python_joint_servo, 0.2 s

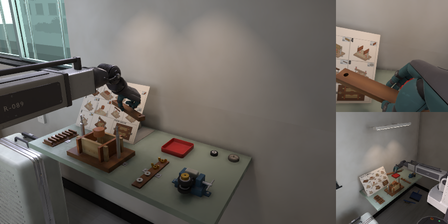R joints -8 90 84 2 -47 32, 741 141 227, 12 38 -92, 96 -29 1, 25, tips 15 27 122, 24 67 123, 6 67 123, -8 29 64, -17 31 56. Torso joints 701. Base. Camera 55 -609 597, 74 57 -36, 61 -79 2
arm.servo_j([-0.148, 1.575, 0.084, 0.039, -0.822, 0.567])
arm.gripper.move(0.025)
arm.move_thumb(0.015, 0.027, 0.122)
arm.move_index(0.024, 0.067, 0.123)
arm.move_middle(0.006, 0.067, 0.123)
arm.move_ring(-0.008, 0.029, 0.064)
arm.move_little(-0.017, 0.031, 0.056)
torso.move(0.701)
base.move(0.000, 0.000, 0.000)

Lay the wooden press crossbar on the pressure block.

arm.servo_j([-0.184, 1.574, 0.056, 0.198, -0.845, 0.346])
arm.gripper.move(0.011)
arm.move_thumb(0.016, 0.040, 0.118)
arm.move_index(0.023, 0.059, 0.121)
arm.move_middle(0.006, 0.062, 0.121)
arm.move_ring(-0.008, 0.029, 0.063)
arm.move_little(-0.016, 0.031, 0.057)
